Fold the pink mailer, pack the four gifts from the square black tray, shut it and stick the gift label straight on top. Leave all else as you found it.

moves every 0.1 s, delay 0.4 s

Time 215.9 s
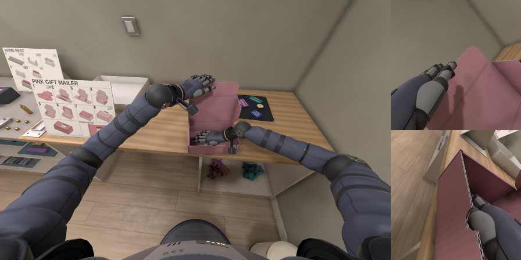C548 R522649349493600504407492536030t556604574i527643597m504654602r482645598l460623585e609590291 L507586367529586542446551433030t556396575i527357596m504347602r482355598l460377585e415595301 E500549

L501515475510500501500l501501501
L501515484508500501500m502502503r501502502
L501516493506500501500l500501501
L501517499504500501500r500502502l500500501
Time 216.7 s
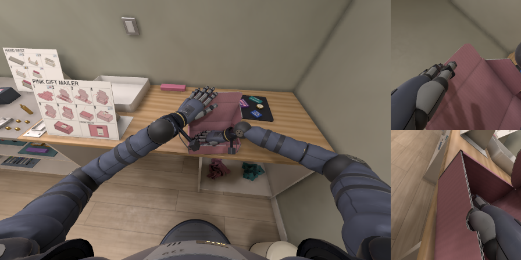C548 R522649349494600504407492536030t556604574i527643597m504654602r482645598l460623585e608590291 L508593353529573562446566448031t556396575i527356596m504344598r482353595l460377583e411608288 E500549

L500532504500499502500m501509511r500502503l500503504
Rm500472522 L500531505500499502500l500504506
L500526506504500501500i500501501m501507508r500502502l500504505
L500527509509500501500i500500499m502506506r500501501
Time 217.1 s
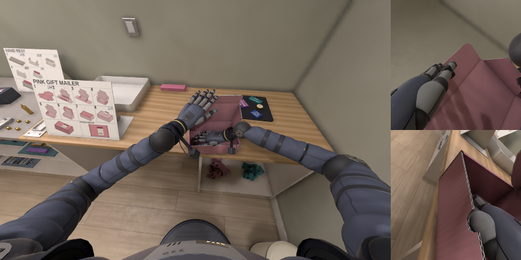C548 R522649349494600504407493536030t556604574i527643597m503654602r482645598l460623585e608590292 L508596353529566569446571455032t556396575i527356596m504342597r482354595l460374580e411613283 E500549

L500528514511500501500r500499499l501504504e510517477
L500529517510500501500i500499498m501504504l501503503e514516479
L500528518506500501500m501503503l501502502e515514484
L500526518502499501500l501500501e514509491
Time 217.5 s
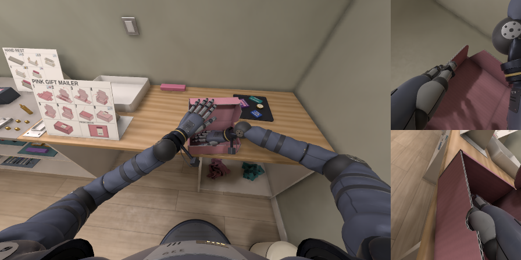C548 R522649349493600504407492536030t556604574i527643597m505654602r482645598l460623585e608590291 L508606353528561574445573460029t556396575i526358598m504348603r483357599l460378586e412619273 E500549

L500522517m501502503
L500519516m501502503l501501501
L500515512l500499499
Lm500504504l500501500
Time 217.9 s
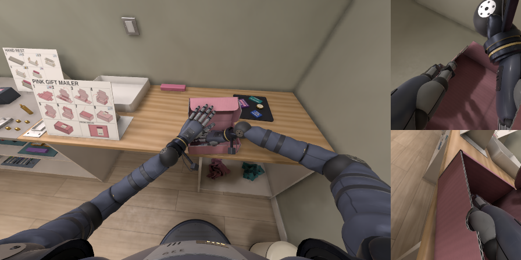C548 R522649349494600504407492536030t556604574i527643597m504654602r482645598l460623585e609590291 L508616359528551581445578470029t556396575i526357597m505348604r482355597l460379588e418625266 E500549

Rm498473522 Lm500502502l500501500
Lm500504504l500500499
Lm500502502
L499499500498500500500m500502501r500501502l500500501
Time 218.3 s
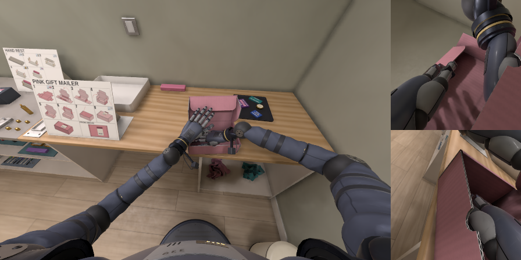C548 R522649349493600504407492536030t556604574i527643597m505654602r482645598l460623585e608590291 L508621364528551582445578470029t556396575i526357597m505347603r482355597l461378586e422627265 E500549

Rm498472522 L499493495l500499499
L500486490497500500500
L500483487m499501501r500501500
L499480486495499500500r500499499
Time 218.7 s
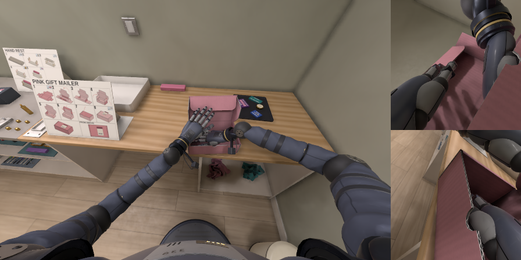C548 R522649349494600504407492536030t556604574i527643597m505654601r482645598l460623585e608590291 L508622363528551582445578470029t556396575i526357597m505348603r482354596l461378586e421626265 E500549

Rm498472522 L499479484492499500500r500500499
L497477483490500500500
L494477482487500500500
Rm498471522 L490476482486502500500
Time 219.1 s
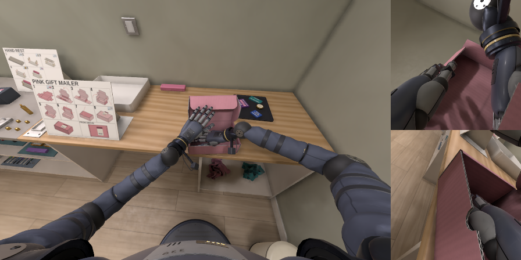C548 R522649349493600504407492536030t556604574i527643597m505654601r482645598l460623585e608590291 L508615358528553580445577468029t556396575i526357597m505348602r482356598l461377585e415623268 E500549

L484477484487505501500m500499499
L476478484488509502500
L469479484488512503500m500498499
R504515501 L463484484488509503500
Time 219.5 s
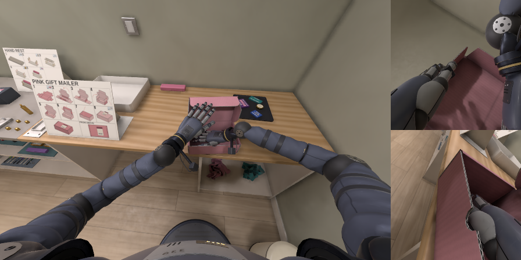C548 R522649349493600504407492536030t556604574i527643597m505654602r482645598l460623585e608590291 L506605349528565570445571456029t556396575i526357597m504348603r482356598l461377585e407615276 E500549

R502515505 L459491485488504503500
R498515511 L453497488487498503500m500500499e458455476
R494516517m495473520 L445500492485491502500m500498498e461456468
R490516523m494473520 L439502496484485502500m500499499e467458464
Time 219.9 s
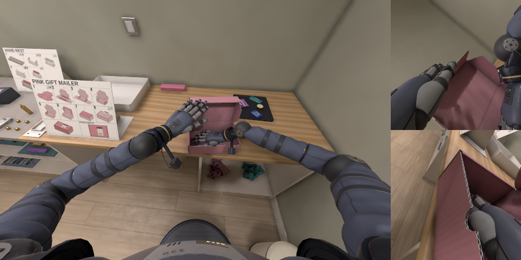C548 R522649349493600504407492536030t556604574i527643597m505653602r482645598l460623585e608590291 L495596341533577554437561452030t556396575i526357597m504346602r482356597l461377585e388596278 E500549

R488516526m493474519 L436503498483481503500m500501501
R487516528 L436502499483478504500m500501501
R486517529m492476518 L436502500483477504500m500501501
R486517530m489476518 L436502502484476504500
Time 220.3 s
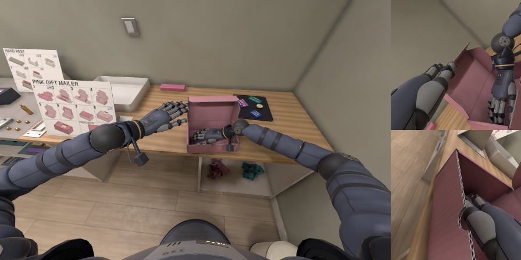C548 R519648355492600505407491535028t556604574i527643597m510650605r482645598l460623585e602591296 L473595334527588540439548437030t556396575i526357597m504345601r482356597l461377585e371577265 E500549

R485517531m488477517 L435502503484475504500
R485517530m489478517 L438503503484476504500
R486517529m489479516e454490521 L443503503485478504500
R488518526m489480516 L455503503489484503500
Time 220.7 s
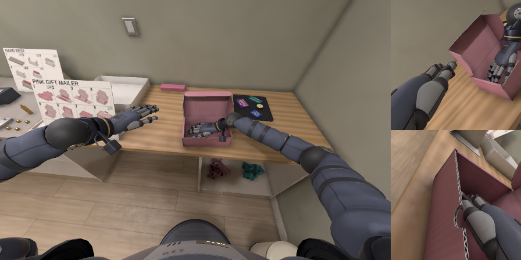C548 R513648365492600504407491535028t556604574i527643597m510649606r482645598l460623585e594591301 L448595332514596526458529414030t556396575i526357597m504346602r482356597l461377585e365565254 E500549

R490517522m490480516 L471503503493490502500
R494517514m491481515 L485503503496495502500
R499516507m493481516 L494502503
Rm494482516
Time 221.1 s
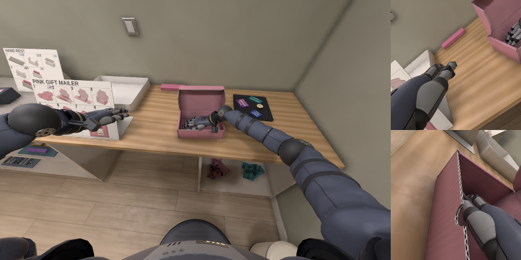C548 R505648378492600504407491535028t556604574i527643597m506650605r482645598l460623585e576590309 L419596331502600505494505400030t556396575i526357597m504347602r482356597l461377585e363554244 E500549

hold
R502515501m495482516
Rm496480518
Rm496479518 L499502504
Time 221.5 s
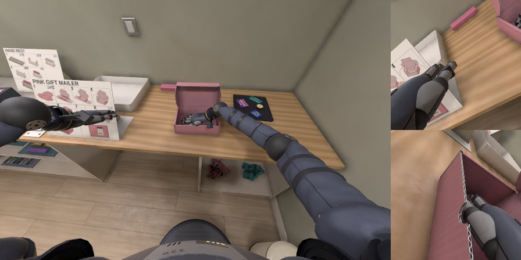C548 R502648383493600504407492535029t556604574i527643597m502652603r482645598l460623585e571589310 L414596330500600500500500400030t556396575i526357597m504347602r482356597l461377585e363554243 E500549

Rm497479518 L498502505
hold
Rm498480517
Rm498482516
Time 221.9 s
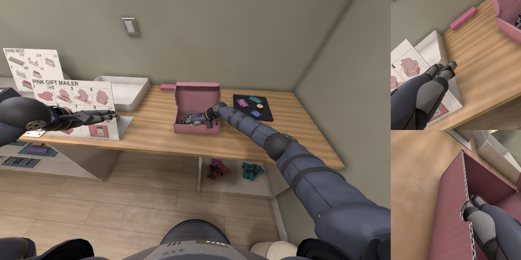C548 R503649383493600504407492535030t556604574i527643597m501654602r482645598l460623585e571589311 L414596330500600500500500400030t556396575i526357597m504347602r482356597l461377585e363554243 E500549

Rm498482516 L500502503
R502513500m498481516
R502508500m498481516
R502502500m499481516
R503494499
R506485497496502494500m499483514
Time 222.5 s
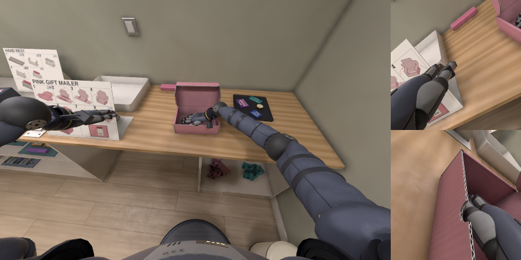C548 R502649383493600504407492536030t556604574i527643597m503654602r482645598l460623585e571589311 L413596331500600500500500400030t556396575i526357597m504347602r482356597l461377585e363554244 E500549

R511472492497504496500m500485512
R514461487498506497500m501491507e532479500
R517458482499508498500m502506495
R519463478499509499500m502514489
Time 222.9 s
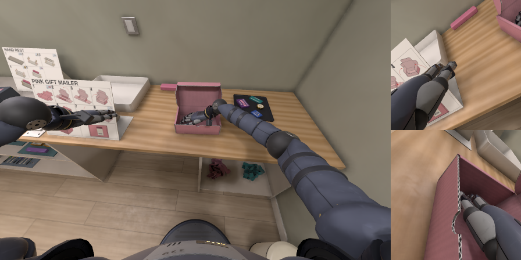C549 R504644381497600501407497537024t556604574i527643597m502642612r482645598l460623585e573586310 L413597330500600500500500400030t556396575i526357597m504347602r482356597l461377585e363554242 E500549

R521474473500512501500m502514489
R522482469501514502500m501510491
R525488464501518503500m500507493
R526490461501520504500
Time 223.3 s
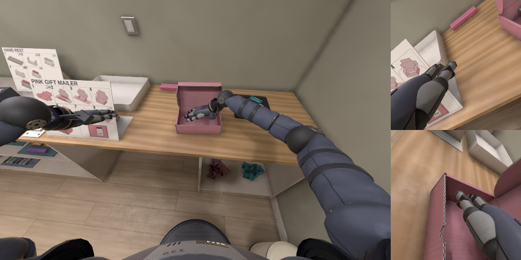C549 R511628374500600500412500547024t556604574i527643597m503641613r482645598l460623585e589578309 L413596330500600500500500400030t556396575i526357597m504347602r482356597l461377585e363554243 E500549

R526489461501521503500
R527487465500521502500
R528484469499522500500
R530482471498523499500
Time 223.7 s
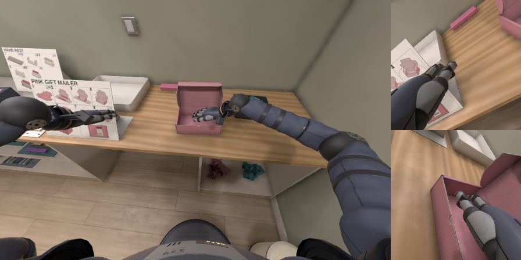C549 R521622360496600504426494568030t556604574i527643597m504653603r482645598l460623585e608577298 L413596330500600500500500400030t556396575i526357597m504347602r482356597l461377585e363554242 E500549

R531479473497524499500
R533478474496525499500e517484484
R532477477496524499500
R530479479496522499500
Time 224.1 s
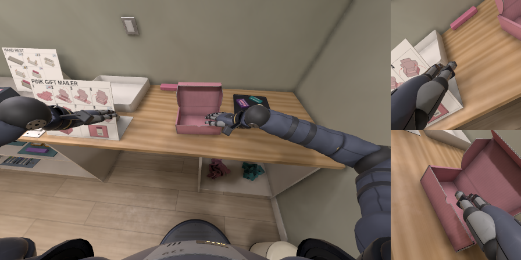C549 R533615346496600506452493588030t556604574i527643597m504653602r482645598l460623585e620575286 L413596330500600500500500400030t556396575i526357597m504347602r482356597l461377585e363554242 E500549

R526482482497519499500
R521486486497515498500
R511492493498509499500
R503498498
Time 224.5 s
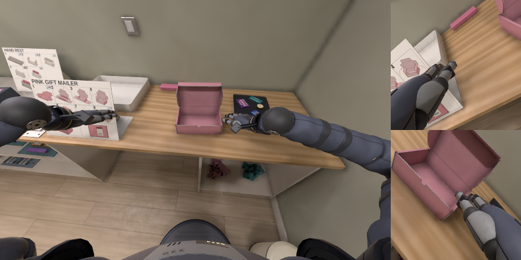C549 R545607337498600503482497598030t556604574i527643597m504653602r482645598l460623585e625570281 L413597330500600500500500400030t556396575i526357597m504347602r482356597l461377585e363554243 E500549

hold
R500501500499499499500
R500500500
hold
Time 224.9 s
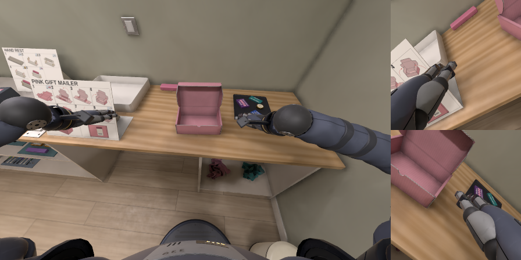C549 R553602332499600501501499600030t556604574i527643597m504653602r482645598l460623585e628566277 L413597330500600500500500400030t556396575i526357597m504347602r482356597l461377585e363554243 E500549

Ri500500501
Rt512491506i499495507m500497503
Rt523465522i497484516m500488511r501494507l501499502
Rt512435540i495470523m500473519r503487512l504495506
Rt475413545i496470520m500465518r504472520l507489512
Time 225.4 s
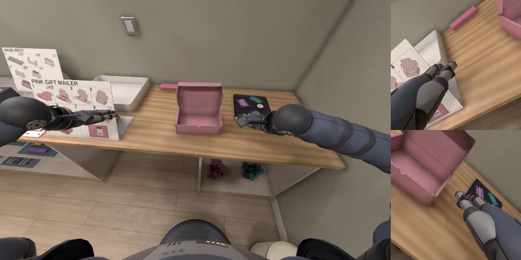C549 R553602331500600500500500600030t556604574i527643597m504653602r482645598l460623585e628566278 L413597330500600500500500400030t556396575i526357597m504347602r482356597l461377585e363554243 E500549

Rt445417529i497480511m500466512r504475515l509487512
Rt449449512i499489505r502484509l508487511
Rt472472499r501487505
Rt490489497l502496503
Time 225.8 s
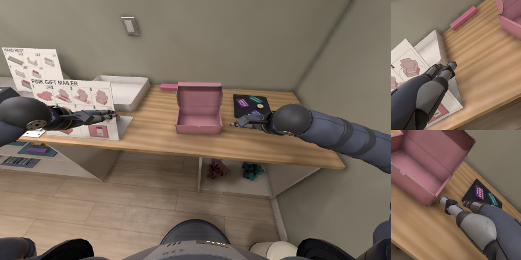C549 R553602331500600500500500600054t576559604i523622616m504634617r484635607l463620589e628566278 L413597330500600500500500400030t556396575i526357597m504347602r482356597l461377585e363554242 E500549

Rt493494498l501499501 Li500500501
Lt512509505i499505507m500503503r500500501
Lt523535522i497517517m500515512r501506507l500501502
Lt512565540i496527522m500531520r503514513l503506508
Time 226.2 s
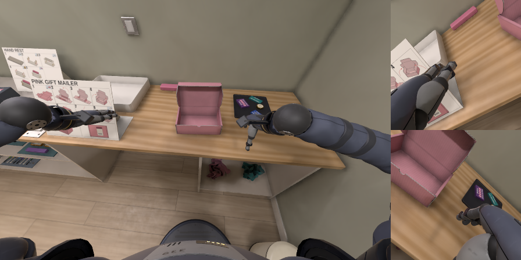C549 R553602331500600500500500600096t521491624i521606624m504607625r487611621l471605602e628566278 L413597330500600500500500400030t556396575i526357597m504347602r482356597l461377585e363554242 E500549

Lt475587545i496527519m500533517r504528519l508512513
Lt445583529i497521511m500531510r504529517l510514513
Lt449551512i499512506r502521510
Lt472528498r501512504l503505504
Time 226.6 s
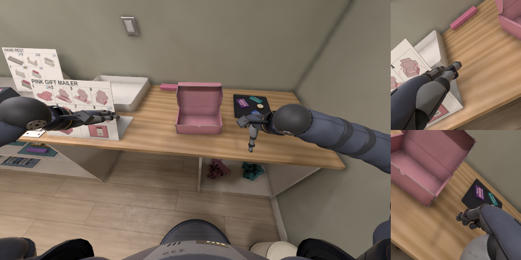C549 R553602331500600500500500600096t515488623i521606624m504607625r487607622l472605602e628566278 L413597330500600500500500400038t573415587i525367608m504356611r483359602l461377586e363554242 E500549

Lt489511497i500502501m500503501l502504503
Lt493506498
hold
hold
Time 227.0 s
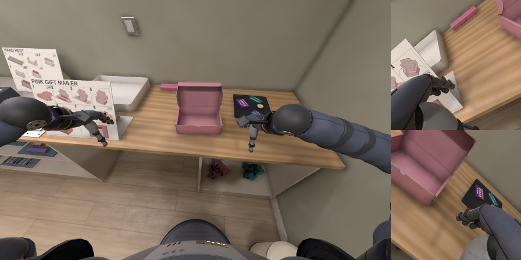C549 R553602331500600500500500600096t515487623i521606624m504607625r487607622l472605602e628566278 L413597330500600500500500400096t524504626i521393623m504392625r487390621l470392600e363554242 E500549

hold
hold
hold
hold
